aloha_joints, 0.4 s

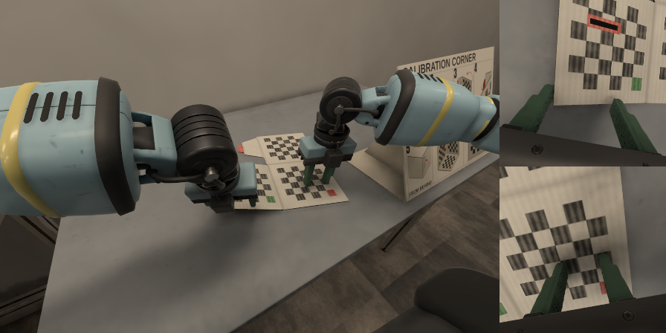R joints 132 62 -95 108 -87 90 -121, 505 -334 15, 0 0 -100, -23 -97 0, 40. L joints 142 3 -101 97 -93 66 -105, 496 -107 46, 28 -23 -93, -38 -92 11, 71. Torso joints 268. Base. Camera 232 -32 377, 70 -30 -65, -39 -92 0
[2.480, 0.058, -1.765, 1.687, -1.616, 1.151, -1.840, 0.64, 2.298, 1.084, -1.650, 1.879, -1.522, 1.570, -2.115, 0.36, 0.268, 0.000, 0.000, 0.000]

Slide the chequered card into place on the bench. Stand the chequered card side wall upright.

[2.533, 0.071, -1.706, 1.761, -1.766, 1.088, -1.517, 0.64, 2.288, 1.082, -1.657, 1.875, -1.527, 1.559, -2.116, 0.37, 0.267, 0.000, 0.000, 0.000]
